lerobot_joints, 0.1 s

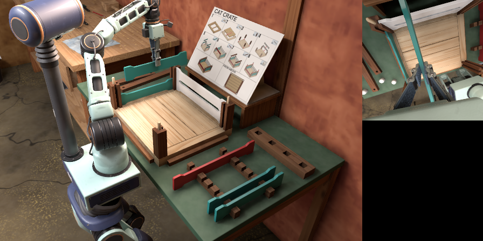R joints 101 -54 90 63 50 106 10, 439 342 312, 0 -11 -99, -1 -99 11, 10. Torso joints 363. Base. Camera -269 -923 1001, 45 67 -58, 83 -56 0
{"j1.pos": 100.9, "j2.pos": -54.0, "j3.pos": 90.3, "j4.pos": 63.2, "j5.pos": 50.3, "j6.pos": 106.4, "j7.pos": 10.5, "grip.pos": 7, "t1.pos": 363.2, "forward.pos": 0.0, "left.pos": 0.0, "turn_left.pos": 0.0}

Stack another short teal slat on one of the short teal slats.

{"j1.pos": 106.8, "j2.pos": -56.7, "j3.pos": 95.3, "j4.pos": 47.9, "j5.pos": 55.4, "j6.pos": 110.2, "j7.pos": 21.0, "grip.pos": 0, "t1.pos": 363.3, "forward.pos": 0.1, "left.pos": 0.0, "turn_left.pos": 0.0}
